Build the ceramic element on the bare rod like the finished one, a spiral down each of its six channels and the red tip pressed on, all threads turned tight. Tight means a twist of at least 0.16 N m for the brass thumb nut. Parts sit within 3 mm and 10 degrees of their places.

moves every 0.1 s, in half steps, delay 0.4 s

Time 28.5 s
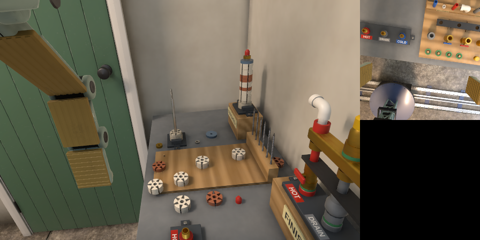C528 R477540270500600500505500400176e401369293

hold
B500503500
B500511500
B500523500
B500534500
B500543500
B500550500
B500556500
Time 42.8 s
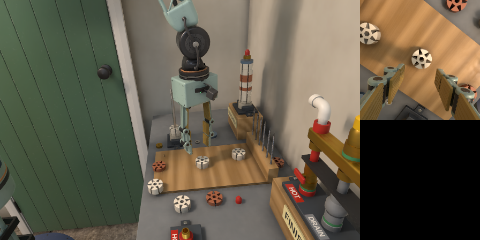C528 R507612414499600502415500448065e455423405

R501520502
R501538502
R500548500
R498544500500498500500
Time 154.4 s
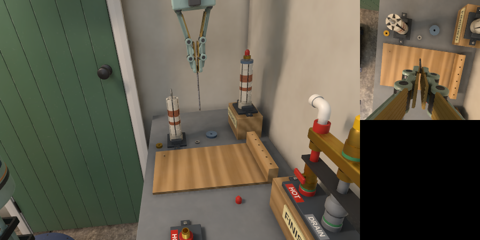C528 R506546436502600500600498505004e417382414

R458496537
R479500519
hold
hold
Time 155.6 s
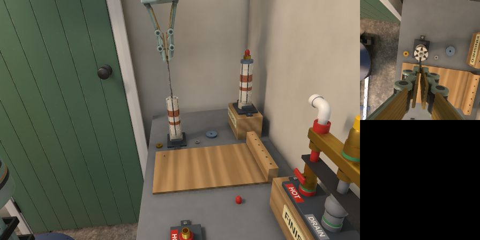C528 R485544453500600500600500505004e407377422

R500566500
R500566500
R500566500
R500566500
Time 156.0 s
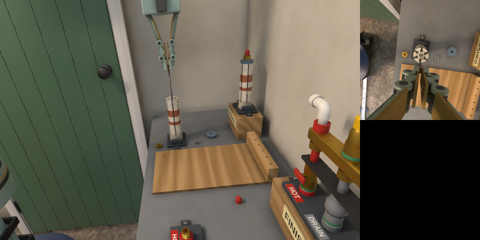C528 R485556453500600500600500505004e413382424

R500564500
R500554500
R498538500
R500518500
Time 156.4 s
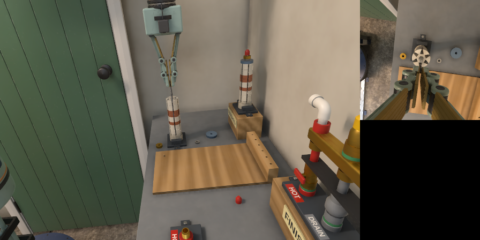C528 R485571453500600500600500505004e421390428

R500504500500500500510
hold
hold
hold
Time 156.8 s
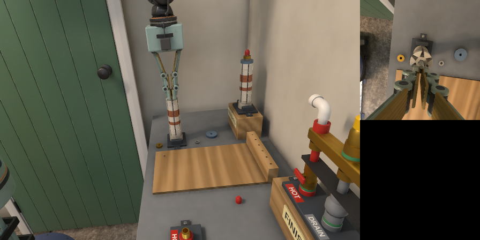C528 R485579453500600500600500505004e426395430

hold
hold
hold
R499480496
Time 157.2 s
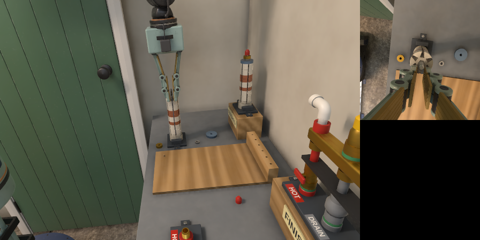C528 R485579453500600500600500505016e426395430

R501460488
R505458470
R515474458500500500540
R533490475500494500540
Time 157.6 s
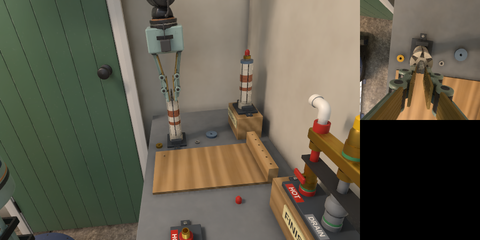C528 R485579453500600500600500505016e425394429

R555496504500486500540
R575506531498482501539
R584514544498478500500
R581532547500476498500
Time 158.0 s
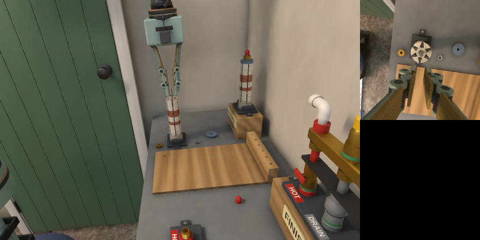C528 R487572446500600500600500506019e424391423

R572554541500476498500
R558576533501478496500
R541588525501478494500
R532594519503478495500
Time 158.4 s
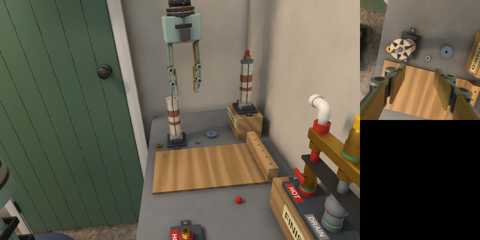C528 R506574454499600500597501523064e433402428

R530598518503480497500
R529598518501480496500
R525592517501480494500
R521576514501484494500
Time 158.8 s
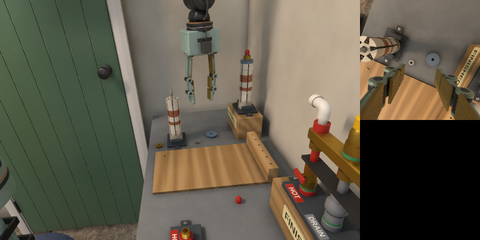C528 R515590460498600499593502538064e445419434

R516556510503490495500
R507528506503494497500
hold
hold
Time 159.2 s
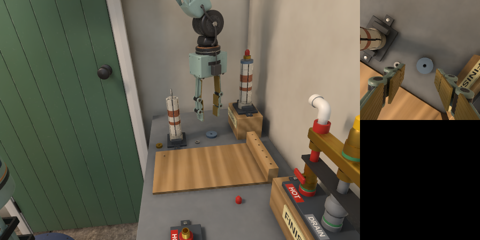C528 R521610463498600499586502551064e454436438

R500500500
hold
hold
R500500500
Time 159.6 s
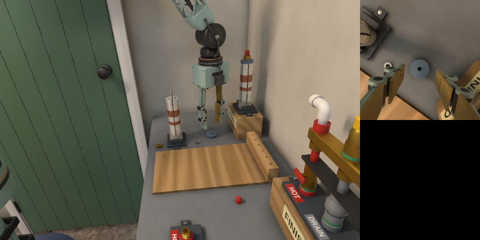C528 R523616464499600500584501555064e455439438

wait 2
R500520498
R500538498
R500548500
R498544500
